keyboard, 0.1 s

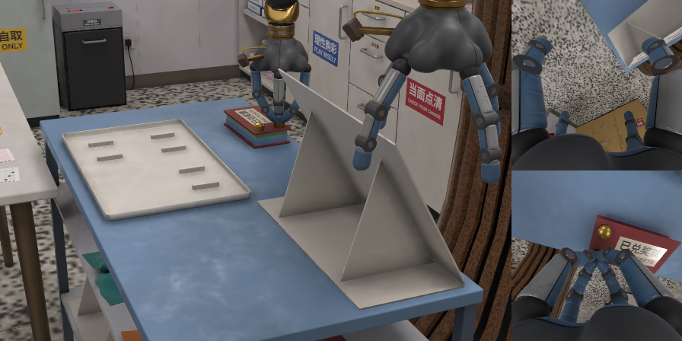R 57 621 1827, 0 100 0, 9 0 100, 7, tips 0 -13 179, 13 0 179, 0 13 179, -13 0 179. L 231 391 1036, 0 100 0, -50 0 87, 195, tips 0 110 179, 110 0 179, 0 -110 179, -110 0 179. Base. Camera 689, 0 38 92, 100 -1 0

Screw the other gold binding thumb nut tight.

R> r3 q12 z3 thumb 0 -3 0 index 3 -1 -1 middle 0 4 0 ring -4 0 0
